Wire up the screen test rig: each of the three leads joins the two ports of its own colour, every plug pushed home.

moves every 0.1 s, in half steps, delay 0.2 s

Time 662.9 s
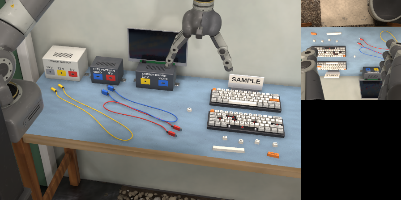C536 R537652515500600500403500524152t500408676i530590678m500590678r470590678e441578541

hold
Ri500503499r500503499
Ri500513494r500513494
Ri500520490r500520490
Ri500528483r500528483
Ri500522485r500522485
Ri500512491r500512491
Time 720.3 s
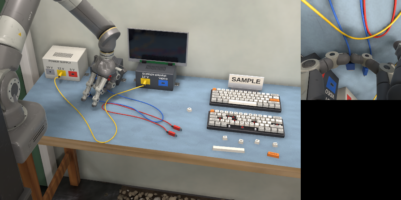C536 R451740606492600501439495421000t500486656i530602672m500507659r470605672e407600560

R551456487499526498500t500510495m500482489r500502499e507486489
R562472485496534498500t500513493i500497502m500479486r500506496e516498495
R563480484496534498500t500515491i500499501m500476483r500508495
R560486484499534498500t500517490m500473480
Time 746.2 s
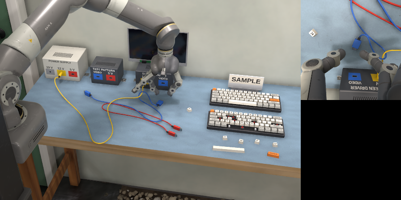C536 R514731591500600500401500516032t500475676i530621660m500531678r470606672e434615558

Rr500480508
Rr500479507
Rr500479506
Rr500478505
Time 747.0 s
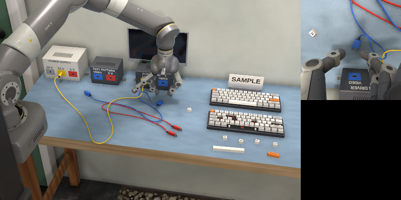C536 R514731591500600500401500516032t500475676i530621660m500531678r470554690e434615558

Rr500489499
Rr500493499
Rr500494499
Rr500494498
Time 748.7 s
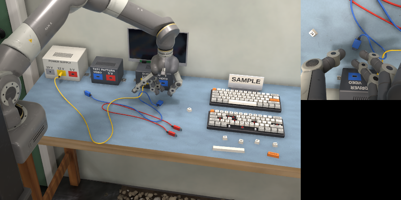C536 R514731591500600500401500516032t500475676i530621660m500531678r470512679e434615558

hold
hold
R496504498500508500500
R491508494500520500500
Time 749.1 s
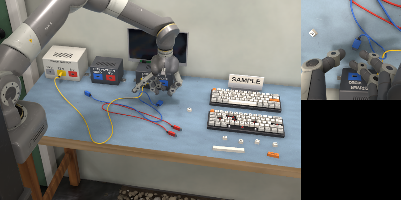C536 R514731591500600500401500516032t500475676i530621660m500531678r470507676e434615558

R487510494500528500500
R486510492500532500500
R486516492500530500500
R487522494500528500500
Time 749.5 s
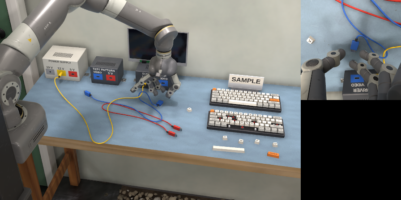C536 R512733590500600500405500532032t500475676i530621660m500531678r470507675e432615559

R491526494500520500500
R498526497500508500500
R500522500
R500514500
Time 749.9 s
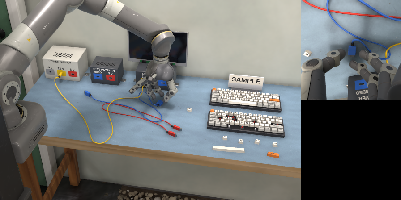C536 R509738588500600500412500548032t500475676i530621660m500531678r470507675e430616560

R499512498
R500512500
R500512500
R499512498
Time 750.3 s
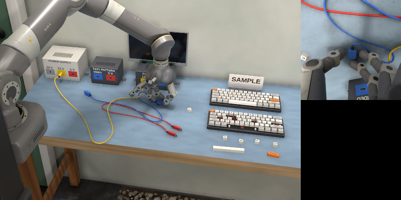C536 R510742588500600500412500548032t500475676i530621660m500531678r470506675e431619561

R499512498r500502502
Rr500505504
Rt500500501r500506505
Rt500501501r500508505
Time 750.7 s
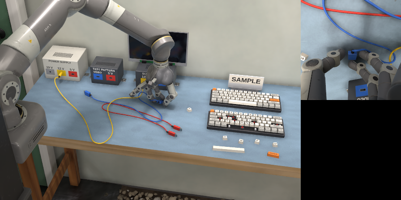C536 R510742589501600501412500548032t500475676i530621660m500531678r470504674e431619561

R498512497r500510505
Rt500516499m500490501r500512505
Rt500521496m500481494r500514505
Rt500519496m500481494r500514505
Rt500513496m500481493r500515505
Rm500482493r500513505
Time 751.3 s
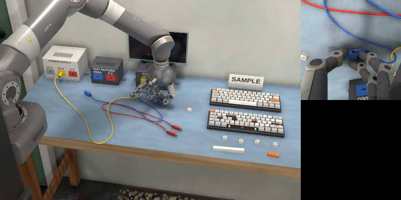C536 R510742589501600501413500548017t500485676i530621660m500525678r470506675e431619561

Rm500481493
Rr500509505
Rr500506504
Rr500503504
hold
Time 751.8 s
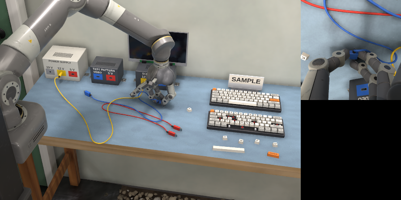C536 R510742589501600501413500549015t500487676i530621660m500525678r470508675e431619561

hold
hold
R496502498
R496488498r500497497
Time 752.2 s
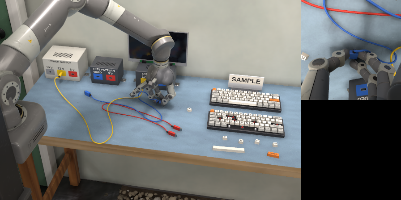C536 R510742589501600501412500548015t500487676i530621660m500525678r470508677e431619561

R497472499502498499500r500498496e496472490
R500462500507492496500
R504472500516486492500r500498496
R504486500523480491500r500499499
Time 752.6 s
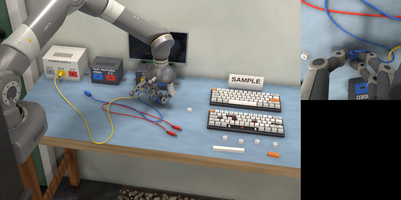C536 R509739589501600501412500548015t500486676i530621660m500525678r470507676e431616560

R506492499525478491500r500500501
R506492501528478492500
R507494500528478492500
R507494500528478492500
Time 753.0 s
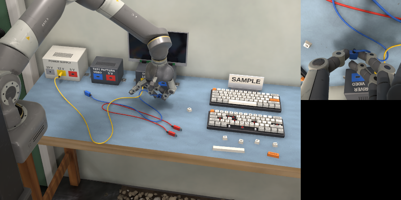C536 R511735589506598517406500535015t500486676i530621660m500525678r470506674e432607554

R504494500527478495500
R504496500522482498500
R503498501513490499500
R500500500504496500500
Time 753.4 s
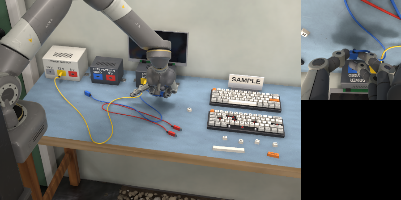C536 R512734589507592538402499519015t500486676i530621660m500525678r470506675e441600543

hold
hold
Ri500505495r500512503
Rr500513502
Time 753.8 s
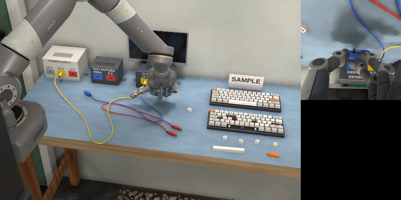C536 R512733590505590544401499514015t500486676i530621660m500525678r470506675e444599540

Rr500519506
Rr500519505
Rr500520504
Rr500520503
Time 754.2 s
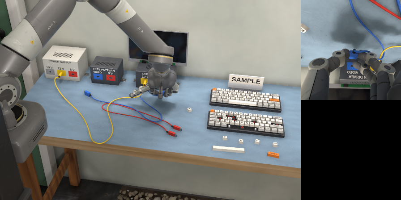C536 R512734590505590544401499514015t500486676i530625656m500525678r470518678e444599540

Rr500520502
Rr500521501
Rr500521499
Rr500521498
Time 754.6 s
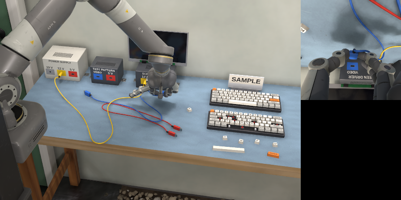C536 R512734590505590544401499514015t500486676i530626655m500525678r470543683e444599540

Rr500521497
Rr500521496
Rr500512496
Rr500514497
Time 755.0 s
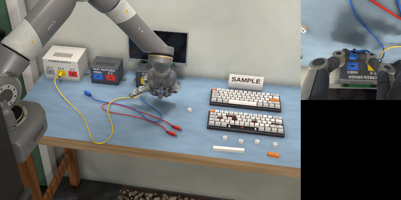C536 R512734590505590544401499514015t500486676i530626655m500525678r470568682e444599540

Rr500519493
Rr500520492
Rr500520491
Rr500518490
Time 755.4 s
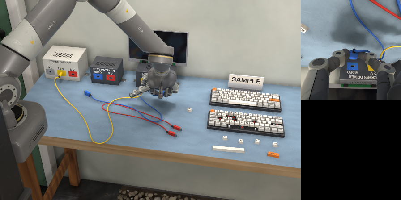C536 R512734590505590544401499514015t500486676i530626655m500525678r470588677e444599540

Rr500514492
Rr500512493
Rr500508495
Rr500507495
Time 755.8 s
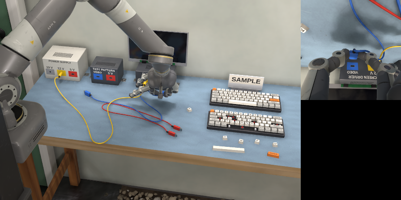C536 R512734590505590544401499514015t500486676i530626655m500525678r470611666e444599540

hold
hold
R501504525503500498500
R504510552505500497500
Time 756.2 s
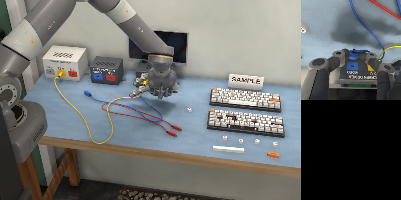C536 R512734590505590544401499514015t500486676i530626655m500525678r470620660e444599540

R503514562505500497500
R505512561507500496500
R505506546
R504500533
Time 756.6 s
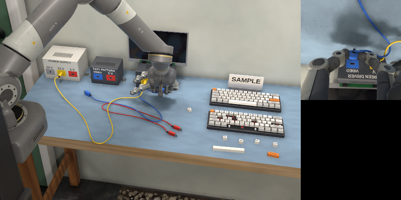C536 R513735599507589546401500514015t500486676i530626655m500525678r470621659e444603543

R502500522
R502500515502500499500
R504500510
R503498512
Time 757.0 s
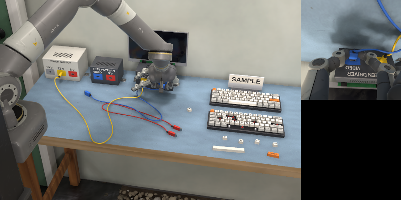C536 R514736607508588548401501514015t500486676i530626655m500525678r470621659e444607546

R502498515
R503498517
R504498521
R504498521
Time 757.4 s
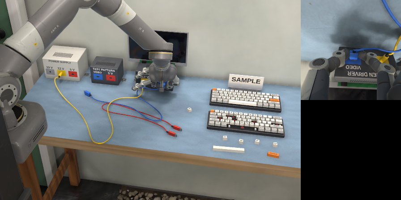C536 R514736608508587548401501514015t500487676i530626655m500525678r470621659e444608546

R503500517r500504497
Rr500502499
Rr500501500
Rr500502499
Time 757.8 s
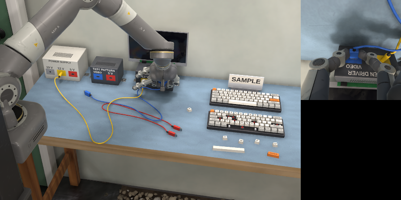C536 R515736610507587548401501512015t500487676i530626655m500526678r470622658e444609547

Rr500505495
R500498512r500507493
R498498508
hold
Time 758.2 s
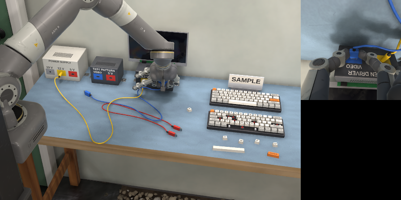C536 R515737610507587548401501512015t500487676i530626655m500526678r470624658e444609547

Rr500503497
R501498509r500504496
Rr500503497
hold
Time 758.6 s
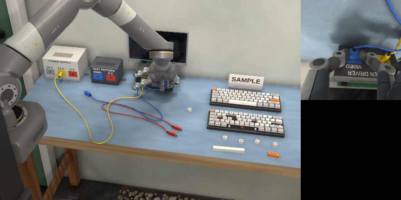C536 R515737610507587548401501513015t500487676i530626655m500526677r470628654e444608547

R499496510
Rr500497503
R500496514
R501496516
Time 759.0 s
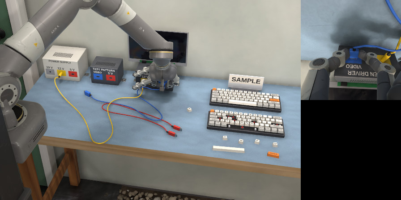C536 R515736610508587548401501514015t500487676i530626655m500526677r470631651e444608547

Rr500496504
Rr500493506
Rr500491508
Rr500490509
R501498516r500490509
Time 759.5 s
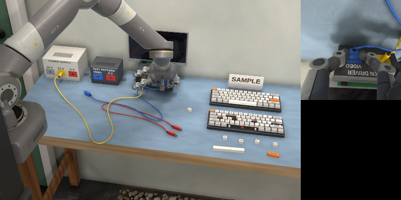C536 R515736610507588548401501513015t500487676i530626655m500526677r470628653e444608547

R501498521
R500496523
R501496525
R500498523
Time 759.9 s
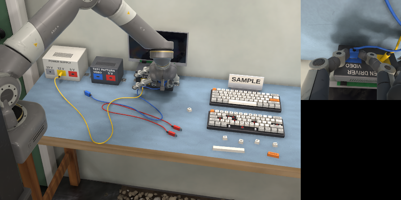C536 R515736610507587548401501512015t500487676i530626655m500525677r470625656e444609547

Rr500502498
Rr500503497
Rr500503496
Rr500502498
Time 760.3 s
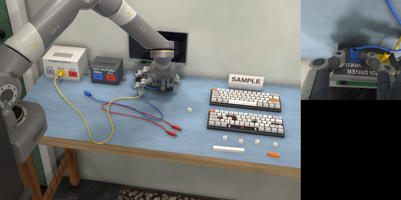C536 R515736611506587548401501511015t500487676i530626655m500526677r470625656e444609547

hold
R499498517r500503497
R498498513
R497498511
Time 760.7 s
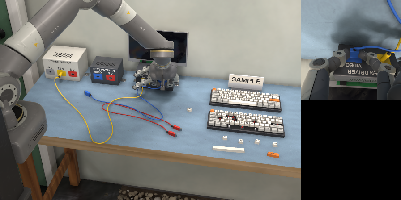C536 R515736611507587548401502511015t500488676i530626655m500526677r470627655e444609547

hold
hold
Rt500489500m500508500r500497503
Rt500484499m500512500r500494506
Rt500486498
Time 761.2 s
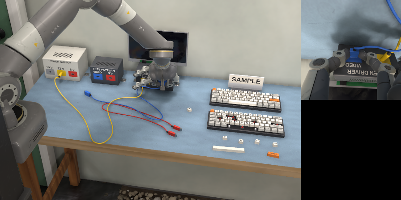C536 R515736611507587548401502512015t500487676i530626655m500526677r470627654e444608547

Rt500484498r500494506
Rt500487500m500499500r500494506
Rt500494502m500496500
hold
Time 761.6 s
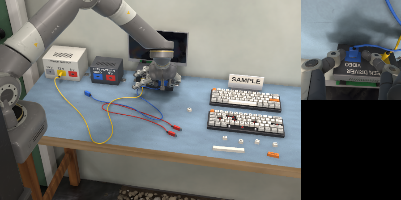C536 R514736611507587549401501511038t500475674i530626655m500537677r470626656e444608547

hold
hold
R497502495m500498500r500504495
R494502478r500506494
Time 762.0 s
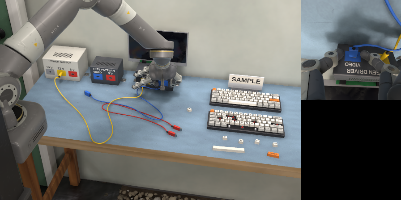C536 R514736611506587549401501511039t500471675i530626655m500533677r470625657e444608547

R492506468m500499500
R491504470
R494502483r500500499
Rr500497502
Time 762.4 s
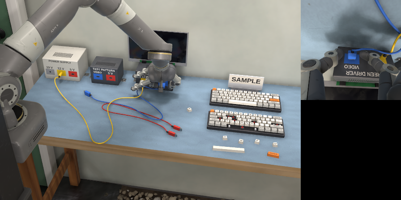C536 R513736607508587549401501513039t500469675i530626655m500532677r470627654e444606545

Rm500501501r500498502
Rr500503497
Rr500504496
Rr500503497
